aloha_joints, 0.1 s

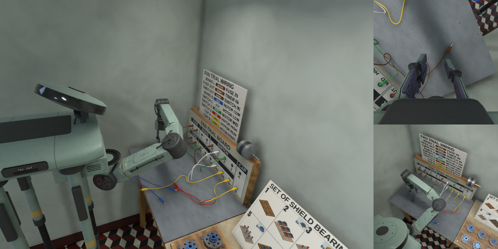R joints 28 118 -73 107 -58 105 29, 575 195 141, -2 -15 -99, -83 55 -6, 41. Torso joints 530. Base. Camera 185 -874 867, 40 79 -46, 90 -42 7
[0.495, 2.057, -1.274, 1.865, -1.007, 1.835, 0.501, 0.34, 0.530, 0.000, 0.000, 0.000]

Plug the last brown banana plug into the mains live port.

[0.524, 2.012, -1.245, 1.949, -0.954, 1.782, 0.885, 0.34, 0.530, 0.000, 0.000, 0.000]
